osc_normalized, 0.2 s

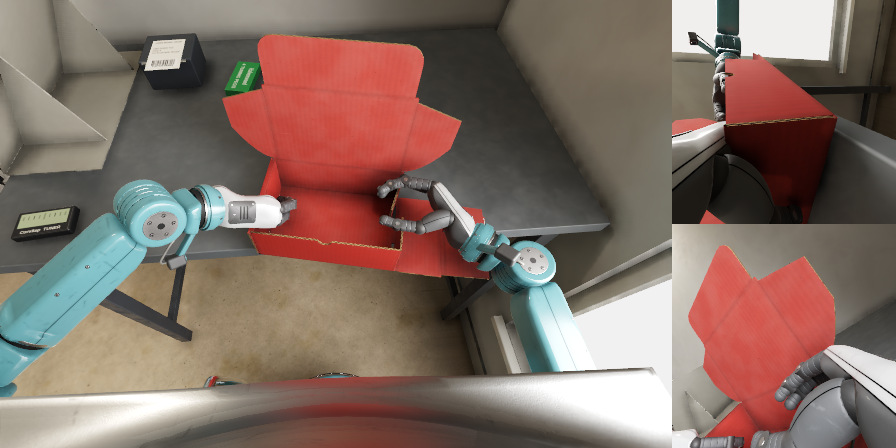R 411 -98 930, 6 99 -11, 99 -4 15, 38, tips 20 22 124, 21 75 125, 6 76 125. L 460 100 875, 69 -11 -72, 15 99 -1, 13, tips 10 -31 123, 21 -57 123, 5 -60 124. Base. Camera 125 -3 1368, 51 -2 -86, -4 -100 0

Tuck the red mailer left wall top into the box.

[-0.001, 0.002, 0.094, 0.000, 0.000, 0.000, 0.09, 0.000, 0.000, 0.000, 0.000, 0.000, 0.000, 0.004, 0.007, 0.007, -0.001, 0.000, -0.019, 0.000, 0.000, 0.000, 0.78, 0.000, 0.000, 0.000, 0.000, 0.000, 0.000, 0.000, 0.000, 0.000, 0.000, 0.000, 0.000]
